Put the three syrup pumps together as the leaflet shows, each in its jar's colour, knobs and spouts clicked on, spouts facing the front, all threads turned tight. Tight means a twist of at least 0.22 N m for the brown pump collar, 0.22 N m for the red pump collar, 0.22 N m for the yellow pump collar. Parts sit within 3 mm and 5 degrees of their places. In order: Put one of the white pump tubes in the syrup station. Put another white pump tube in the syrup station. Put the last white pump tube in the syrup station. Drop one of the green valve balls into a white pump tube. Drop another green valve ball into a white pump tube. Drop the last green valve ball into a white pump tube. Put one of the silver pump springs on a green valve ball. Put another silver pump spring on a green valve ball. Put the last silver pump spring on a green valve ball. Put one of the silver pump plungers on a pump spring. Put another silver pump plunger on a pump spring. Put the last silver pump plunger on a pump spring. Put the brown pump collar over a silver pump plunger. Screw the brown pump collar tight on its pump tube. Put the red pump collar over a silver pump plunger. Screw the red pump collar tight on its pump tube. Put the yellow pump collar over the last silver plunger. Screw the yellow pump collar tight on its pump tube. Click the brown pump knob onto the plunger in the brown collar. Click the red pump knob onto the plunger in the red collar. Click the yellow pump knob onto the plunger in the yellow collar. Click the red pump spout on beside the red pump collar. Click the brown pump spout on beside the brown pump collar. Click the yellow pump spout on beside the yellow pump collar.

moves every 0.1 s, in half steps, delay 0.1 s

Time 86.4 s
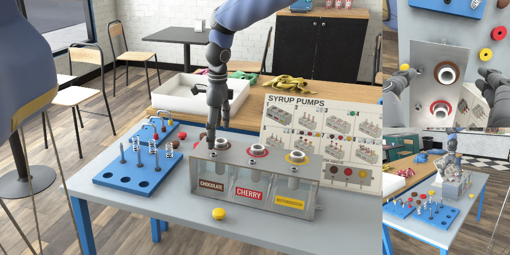C526 R521631511500600501525499597122t500427677i515572679m485572678e574495432

R457488541500462500500t500506500i500489500m500489500e490496553
R449494542500458500500t500505500i500489500m500489500e487494563
R445498540502458502500t500506500i500489500m500489500e483496564
R443504539502456502500t500507500i500489500m500489500e481504564
R445508538502456500500t500508500i500489500m500489500
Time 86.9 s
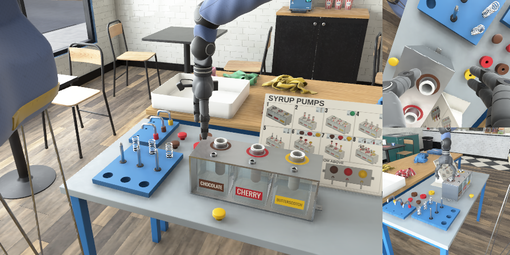C526 R508630523499600501487498599096t500437677i515555678m485555678e570494450

R445512542502456500500t500508500i500489500m500488500
R445514544502456502500t500509500i500488500m500488500
R447516542502456502500t500509500i500488500m500488500
R449516540502456502500t500509500i500488500m500488500e473508560
R447520538502456502500t500511500i500494500m500494500e471504562
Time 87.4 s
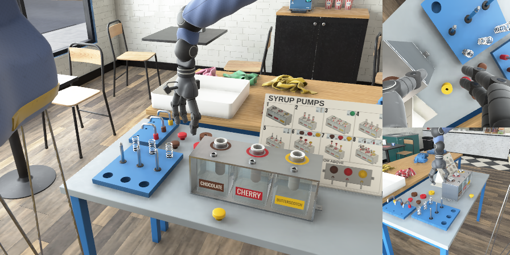C526 R494635535498600502447497585065t500450677i515538679m485537678e563496468

R449526538502456500500t500512500i500494500m500494500e469510563
R453532536502456500500t500512500
R456538534502456502500t500501499i500496499m500497499
R464544529502458502500t500504499i500495499m500495499
R473544520504460502500t500502500i500499500m500499500
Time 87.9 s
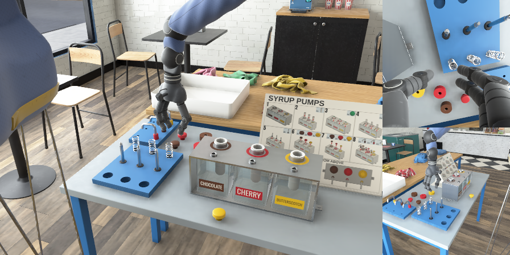C526 R482645545496600501418496557047t500462676i515531678m485530678e554501484

R481544512504466500500t500506500i500497500m500498500
R490536505502476500500t500508499i500496499m500496499e485516519
R494526500500486500500t500501500i500501500m500501500
R496514500502492500500t500500501i500503500m500503500
Rt500498501m500504501
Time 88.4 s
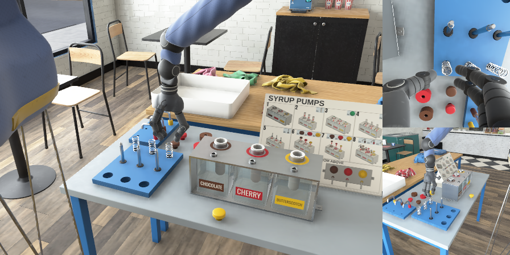C526 R480655547496600502408495538039t500467676i515530678m485529678e551505489

hold
hold
hold
R498510498t500505500i500496501m500496500
R500524498t500506500m500495500
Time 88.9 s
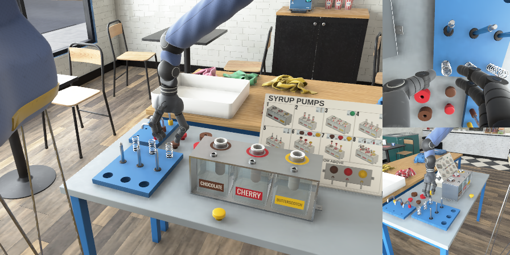C526 R480656547496600502408495538040t500468677i515531678m485531678e551506489

R500534498t500506500i500495500m500495500
R498536500t500506500i500494500m500495500
R496532498t500506500i500494500m500495500
R498522500500500500500t500506500i500494500m500495500
Rt500506500i500494500m500495500
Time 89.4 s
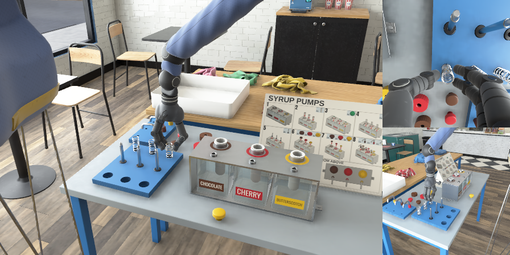C526 R480665547495600502408495538022t500478677i515522679m485523678e549512490

R498500498t500506500i500494500m500495500
Rt500501500i500499500m500495500
Rt500506498i500495498m500496499
R498498498t500516493i500487495m500489496
Rt500521491i500484494m500486494
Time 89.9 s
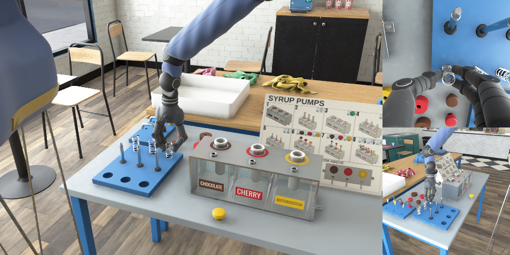C526 R480665547495600502408495538016t500481677i515519678m485519678e549512490

Ri500484494
Ri500483494m500486495
R498494498
R498478498e504488498
R498456498e508474495
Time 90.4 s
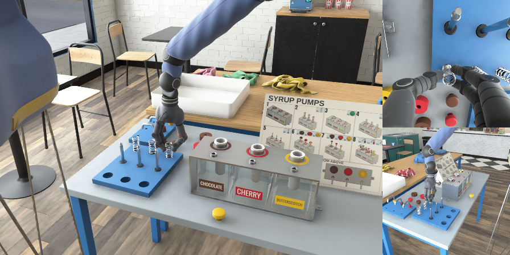C526 R480664547495600502408495538014t500482676i515519678m485519678e549511490

R504436496e515462487
R511420491e524456474
R527412482t500520491i500483493m500485494e533446459
R542410473t500523489i500481492m500483493e540444445
R555416466t500525488i500479491m500481492e543452430
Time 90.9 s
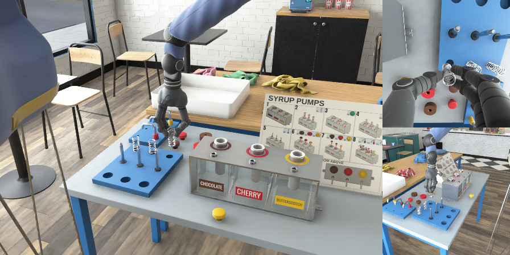C526 R486643543495600503408495538014t500482676i515519678m485519678e557497481

R563428459t500526487i500478491m500480492e546456420
R571436456
R575444454
R577446454
R578452450e534478401
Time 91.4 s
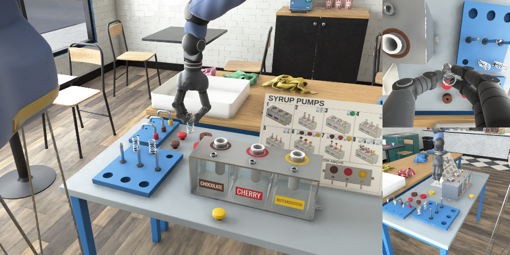C526 R505627532495600503408494538013t500483676i515519678m485518678e568488456

R582456449e529480403
R582462449t500524489i500479492m500482493e526486400
R582466447t500524488i500479491m500481492e522508396
R584466449t500522490i500481492m500483493e518520394
R586470447t500525488i500479491m500481492e514514397
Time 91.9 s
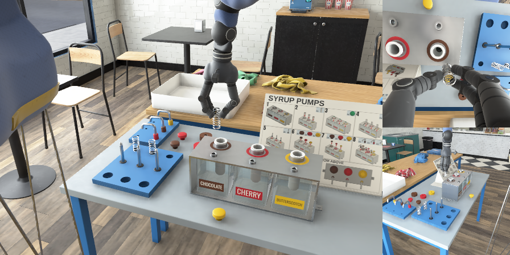C526 R528617518495600502408495538014t500483676i515519678m485518678e575487427

R586470447i500478491m500480492
R584472447
R584476445
R586478445t500524489i500479492m500482493
R586480447t500520491i500483493m500485494
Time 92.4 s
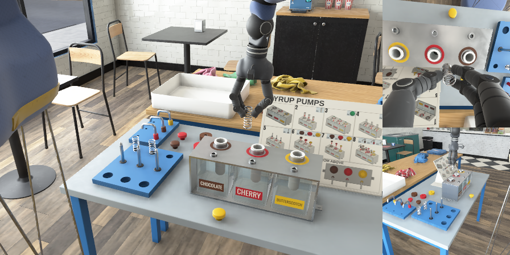C526 R553611503495600502408494538013t500483676i515519678m485518678e576489402

R586486445
R586492445
R586502447
R582516449
R567534457
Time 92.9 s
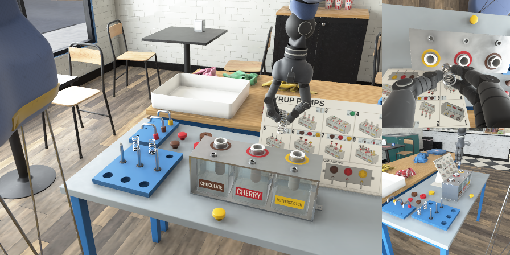C526 R576611489495600502408494538014t500483676i515519678m485519678e574492385

R550546468t500522490i500480492m500483493
R527546482t500525488i500478491m500481492
R508538493t500526488m500480492
R498520498
R496504498
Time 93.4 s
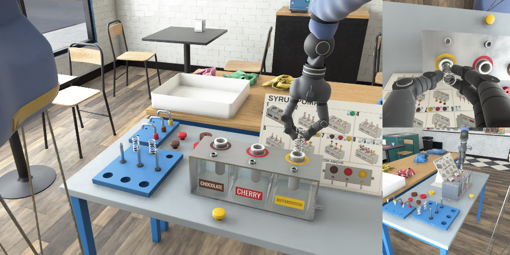C526 R584622485495600502408495538013t500483676i515519678m485518678e574493385

Rt500523489i500479492m500482493
Rt500518493i500483494m500486495
hold
R498504500t500518492
R500510500
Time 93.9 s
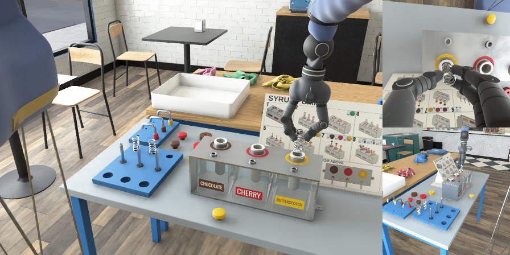C526 R584623485496600502408495538014t500482677i515519678m485518678e574493385

R498516498
R498518498
R498522498
R498528498
R496532498
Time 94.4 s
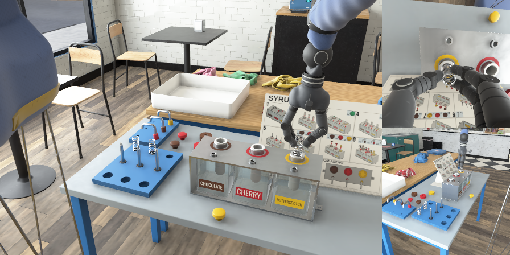C526 R584629485496600502408495538014t500482677i515519678m485518678e575493388

R496532498
R498518498
R498504498
hold
hold
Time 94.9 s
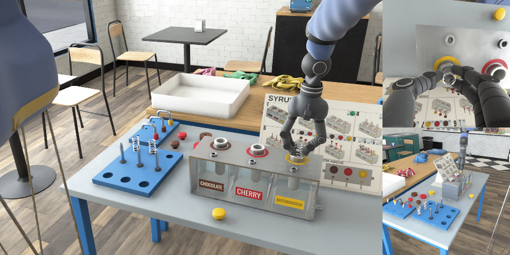C526 R584635485496600502408495538014t500482677i515519678m485518678e575494390

Rt500510496i500491497m500493497
R498494498t500501500i500499500m500499500
Rt500499500i500501500m500501500
Rt500498500i500503500m500503500
R496496498t500497500i500504500m500504500
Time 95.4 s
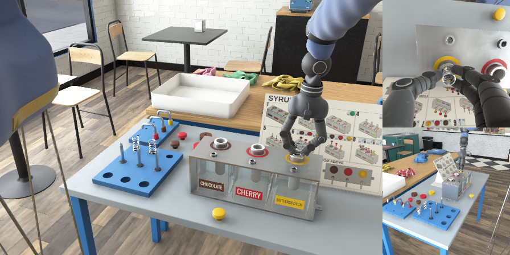C526 R584634485496600502408495538019t500480677i515521679m485521678e575494390

R496492498t500491499i500507499m500508499
R498474498t500487499i500511499m500512500
R496454500t500490499i500508499m500508500
R482446505t500495500i500504500
R465446517
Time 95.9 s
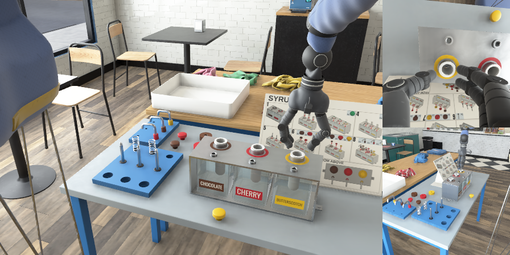C526 R583627485496600502408495538042t500467676i515531678m485531678e574493387

R440458533
R419470546
R408486551
R404494554e509494563
R402500552500500502500e508492572
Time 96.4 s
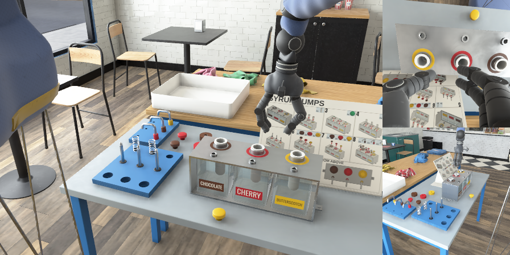C526 R563621497496600502408496538042t500467676i515531678m485532678e576492397

R402502552e506492578
R404508550
R404510552
R402512552
R404512552
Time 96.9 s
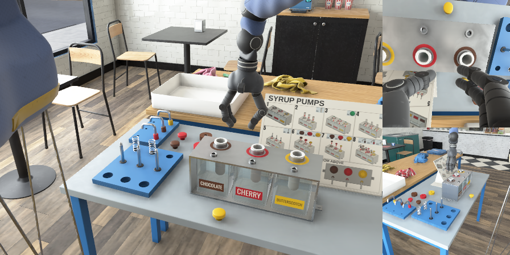C526 R537623512496600502408495538042t500467676i515531678m485532678e576491420

R404514550e489504593
R404516552e485506595
R404516554e480510600
R406518550e476512598
R406518550
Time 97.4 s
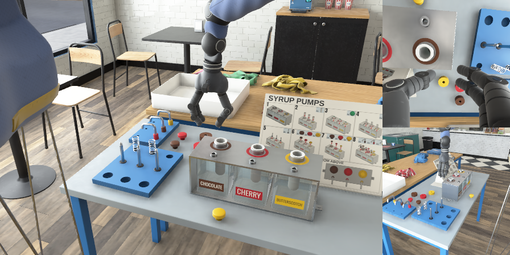C526 R512629527496600502408495538042t500467676i515531678m485532678e571493448

R404520552
R404522552
R406524552e457524596
R408526549e453522594
R408530549e449530590
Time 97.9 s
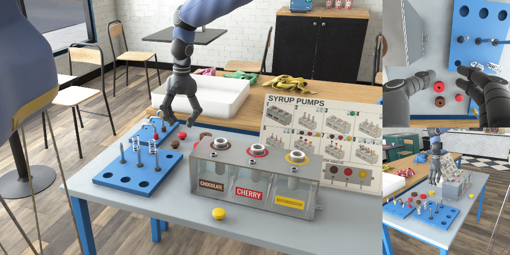C526 R487636541495600502408495538042t500467676i515531678m485532678e560499475

R409536547e445536587
R413540547e444534581
R421548542e447542568
R432554533e450548556
R457550519
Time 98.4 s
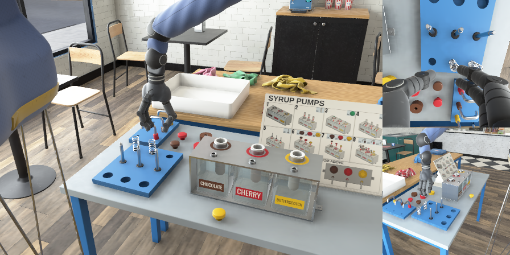C526 R465649553495600501408495538042t500467676i515531678m485532678e544509497

R481540508
R494522500502500500500
hold
hold
hold
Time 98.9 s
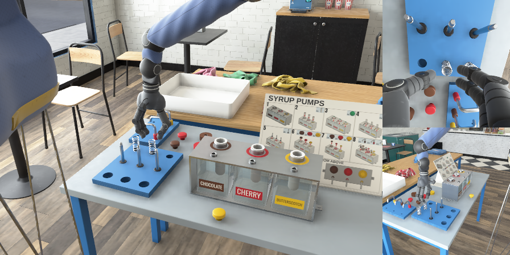C526 R463655554495600502408495538042t500467676i515531678m485532678e542513499

R498510498t500504500i500496500m500496500
R498524498i500495500m500495500
R498536498t500504500i500495500
R498538498t500504500i500495500m500495500
R498532498t500504500i500495500m500495500e490520505
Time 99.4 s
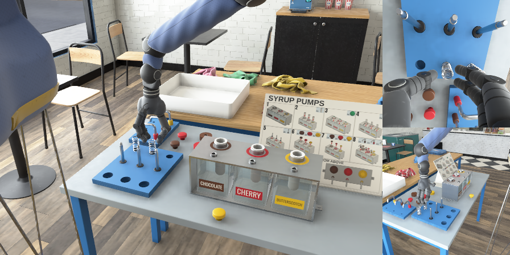C526 R463662554495600502408495538032t500472676i515526678m485526678e540518499

R498522498t500504500i500495500m500495500
Rt500504500i500495500m500495500
R498500498t500504500i500495500m500495500
Rt500504500i500495500m500495500
Rt500504500i500495500m500495500
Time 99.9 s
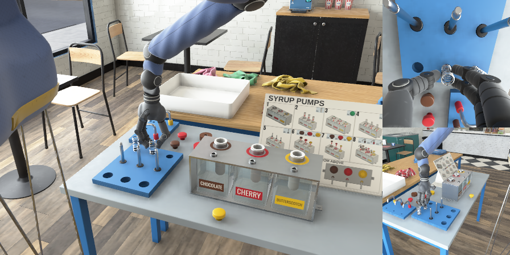C526 R463665554495600502408495538019t500478676i515519678m485519678e540519500

Rt500500501i500499500m500499500
Rt500509496i500493497m500493497
Rt500519492i500485494m500486494
Rt500526487i500480491m500481491
Rm500482492
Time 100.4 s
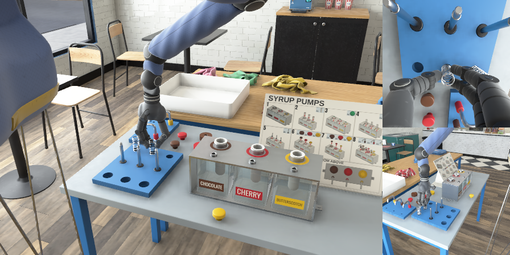C526 R463665555495600502408495538014t500480676i515517678m485517677e540519500

Ri500480492m500481493
R496494498t500524489
R498476498
R500456498
R508434493
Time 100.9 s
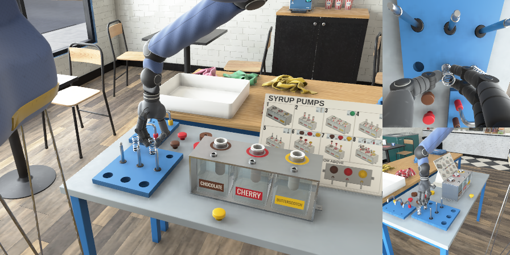C526 R463661554495600502408495538014t500481675i515517678m485517678e541517499

R519422484e530448478
R538416475
R555418464
R569428456
R574436452
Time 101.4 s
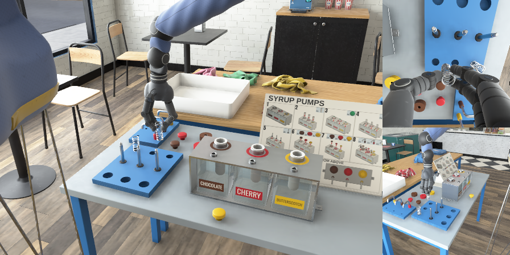C526 R475640547495600503408495538014t500481675i515517678m485517678e553503486

R576444450e554458416
R578450448e549464412
R582454447e547468406
R584456445
R584460445
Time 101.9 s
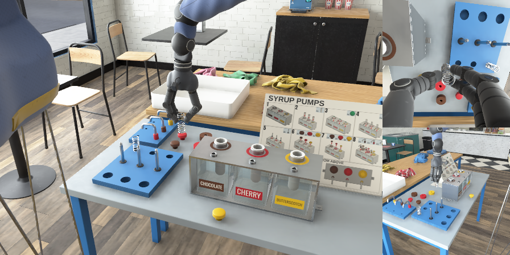C526 R497627533495600503408494538014t500481675i515517678m485517678e567494460

R584464445
R584464445e530482397
R586466445e524482398
R586468443
R586472443
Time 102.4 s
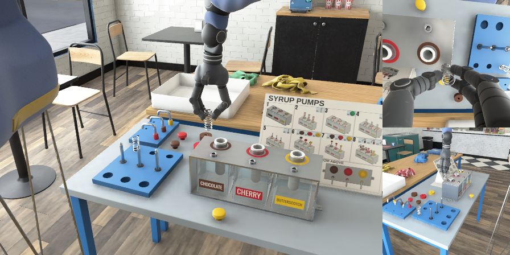C526 R521619518495600503408494538014t500481675i515517678m485517678e575490431

R586474443
R588478443
R590484443
R586492443
R576508450i500480491m500480491
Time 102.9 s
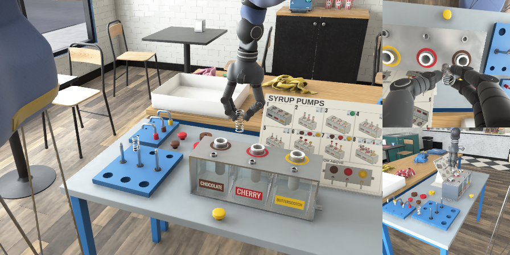C526 R546614503495600502408494538014t500481675i515517678m485517678e576491403

R559524459
R536532477
R515532489
R502520496
hold
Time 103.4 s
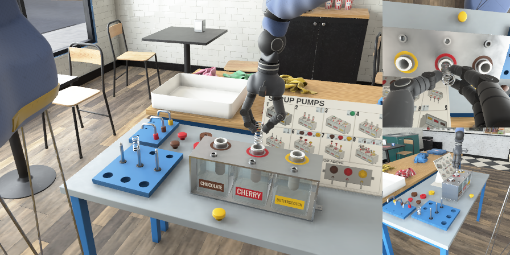C526 R555622497495600502408495538013t500481675i515517677m485517677e576493398

hold
hold
R498504498e502496506
R496512500502500502500e500498506
R496516500e500502506
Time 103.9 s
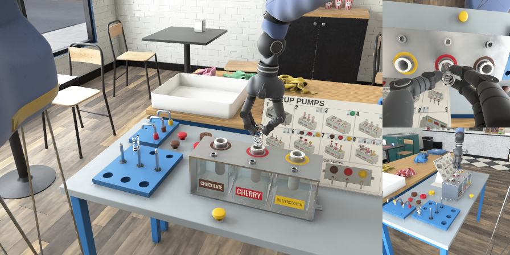C526 R555624497495600503408494538013t500481675i515517677m485517677e576492398

R498520498
R498524498
R498528498
R498532498
R496530500
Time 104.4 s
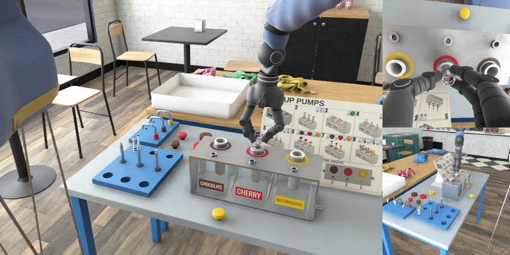C526 R555632497494600503408494538013t500481675i515517677m485517677e576493401

R496518498
hold
hold
hold
hold
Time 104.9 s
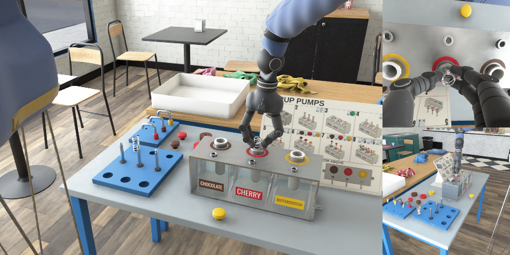C526 R555634497495600503408494538013t500481675i515517677m485517677e576494402

Rt500518493i500484494m500485494
R498494498t500506498i500495498m500495498
Rt500499500i500501500m500501500
Rt500498500i500502500m500502500
Rt500498500i500503500m500503500
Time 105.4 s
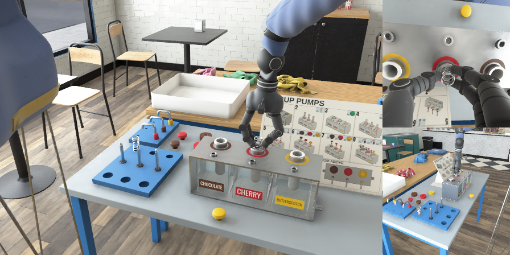C526 R555634497495600503408494538018t500478676i515519678m485518678e576494402

R498494500t500497500i500504500m500504500
R498476500t500488500i500513500m500513500
R494454500t500490500
R484444505t500494500i500508500m500508500
R469448514
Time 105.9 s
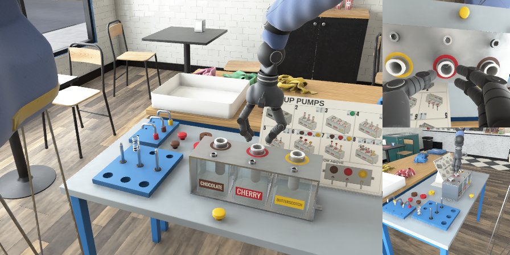C526 R554627498495600503408494538041t500467676i515531678m485531678e576493399

R444460530
R421476546e503490568
R408490553e503488586
R406498556
R404506552
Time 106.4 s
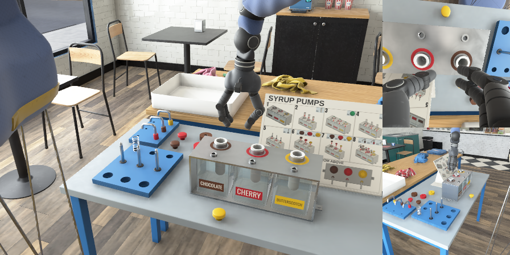C526 R534621510495600503408494538042t500467676i515532678m485531678e576491417

R406510550
R406514552500500500500e486504603
R406516552e480506606
R406518554e476510604
R406520552
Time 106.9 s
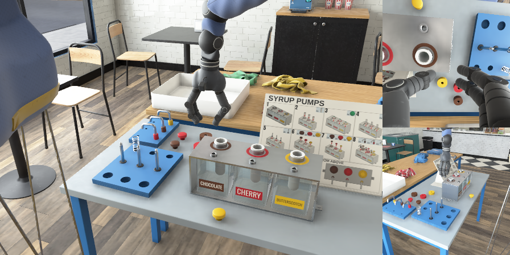C526 R509626524495600502408495538042t500467676i515532678m485531678e572492446

R408520551
R408520551
R408524551e458522598
R408524551500500500500e452520600
R408524551e449524594
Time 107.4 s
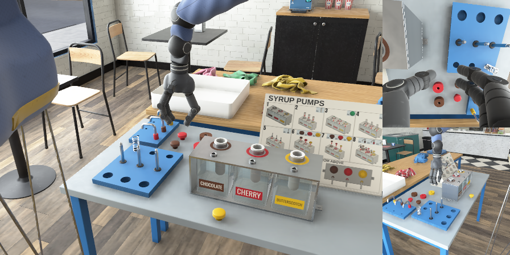C526 R485633539495600502408495538042t500467676i515532678m485531678e560497475

R408526549e447528588
R410526551e442528585
R410530549e440532581
R412532549e436534577
R414536549
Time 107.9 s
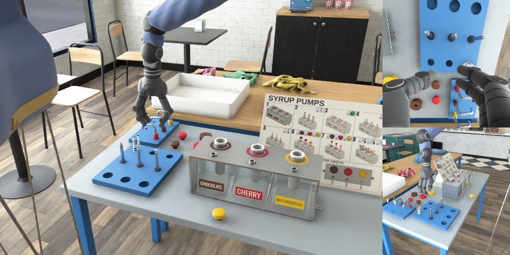C526 R461642553495600501408495538042t500467676i515532678m485531678e543505499

R419542544
R429546540
R452544526
R475536512e473528518
R492520501e489514507
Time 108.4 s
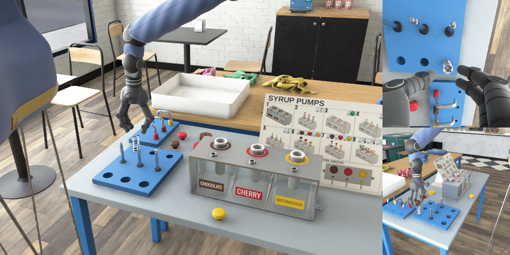C526 R445654562495600501408495538042t500467676i515532678m485531678e529515512

hold
R498496498
hold
R498500498t500503500i500496500m500496500
R498510498t500504500i500495500
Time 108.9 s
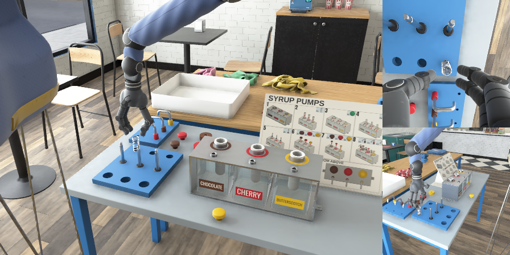C526 R445655562495600502408495538040t500468676i515531678m485531678e529515512

R498524498m500496500
R498534496t500504500i500495500m500496500
R498538496t500504500i500495500m500496500
R498530498i500495500m500496500
R496522498t500504500i500495500m500496500
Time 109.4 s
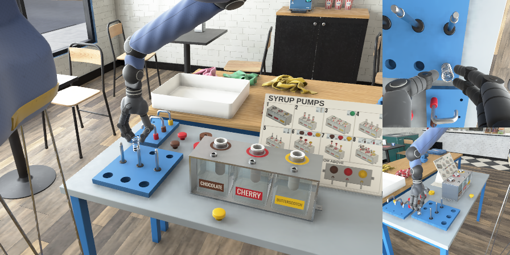C526 R445663562495600502408495538027t500474676i515523678m485524678e528521512

Ri500495500m500496500
R498502498t500504500i500495500m500496500
Rt500504500i500495500m500496500
Ri500495500m500496500
Rt500499500i500499500m500501500
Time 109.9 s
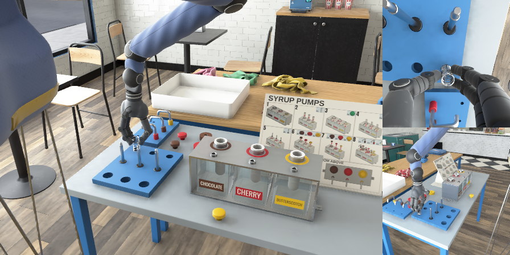C526 R445665562495600502408495538018t500478676i515518679m485520678e527522511

Rt500509497i500493497m500493498
Rt500519492i500486494m500486495
Rt500526488i500480491m500480492
hold
Rt500524489i500480492m500480492
